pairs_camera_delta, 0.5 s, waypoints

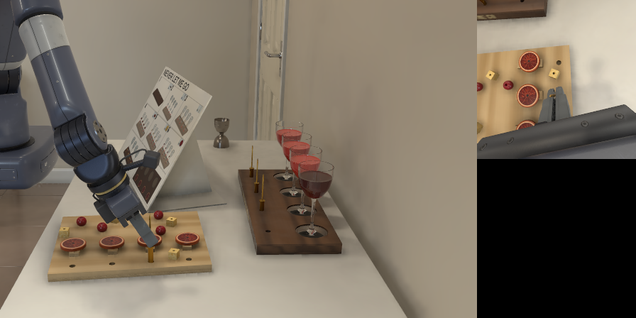R -162 144 1050, 43 78 45, 39 29 -87, 2. Base. Camera 1348, 3 -95 -31

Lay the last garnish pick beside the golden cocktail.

position x=+33 y=-49 z=+7 rotation rx=+0.2 ry=+0.2 rz=-0.2 grip=-2 | base forward=+0 left=+0 turn_left=+0.0
